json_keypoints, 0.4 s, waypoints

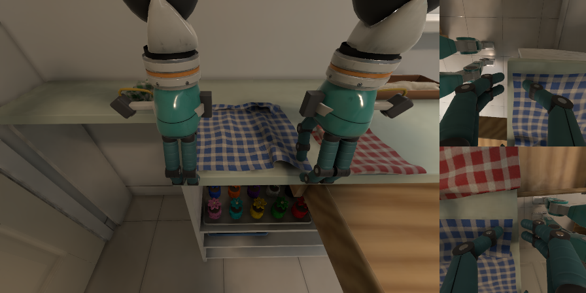R 378 -156 818, -4 0 -100, -100 0 4, 30, tips 0 -25 146, 12 22 147, -12 22 146. L 375 53 818, -6 0 -100, 100 -1 -6, 30, tips 0 25 146, 12 -22 147, -12 -22 146. Base. Head 0 44. Camera 190 0 1044, 72 0 -69, 0 -100 0
{"right": {"points": [382.7, -155.6, 938.3, 403.2, -155.6, 817.5, 353.7, -155.6, 819.2], "thumb": [0.0, -25.0, 145.9], "index": [11.5, 21.5, 146.8], "middle": [-11.5, 21.9, 146.5]}, "left": {"points": [381.8, 52.2, 938.1, 399.9, 52.4, 816.8, 350.2, 52.7, 819.7], "thumb": [0.0, 25.0, 145.7], "index": [11.5, -21.9, 146.8], "middle": [-11.5, -22.1, 146.5]}, "base": [0.0, 0.0, 0.000], "head": [0.001, 0.767]}

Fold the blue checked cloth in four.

{"right": {"points": [345.3, -158.9, 927.9, 388.9, -159.7, 813.4, 340.4, -159.5, 805.5], "thumb": [0.0, -24.0, 146.1], "index": [11.5, 21.7, 146.8], "middle": [-11.5, 22.0, 146.4]}, "left": {"points": [343.7, 61.8, 927.6, 385.7, 63.4, 812.4, 336.3, 63.5, 805.2], "thumb": [0.0, 24.4, 146.2], "index": [11.5, -22.0, 146.7], "middle": [-11.5, -22.2, 146.4]}, "base": [-0.1, 0.0, 0.000]}
